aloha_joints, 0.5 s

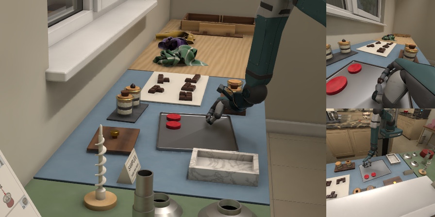R joints 59 61 110 -44 50, 389 -484 799, 60 -11 -79, -12 -99 4, 7, tips 18 31 106, 18 61 108, 6 45 65. Torso joints 681. Camera 643 1232 1439, -6 -94 -33, -100 5 4
[1.035, 1.067, 1.925, -0.768, 0.870, 0.07, 0.018, 0.031, 0.106, 0.018, 0.061, 0.108, 0.006, 0.045, 0.065, 0.681]

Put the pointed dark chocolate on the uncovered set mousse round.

[1.035, 1.094, 1.935, -0.859, 0.946, 0.05, 0.018, 0.032, 0.105, 0.018, 0.059, 0.107, 0.006, 0.044, 0.067, 0.681]
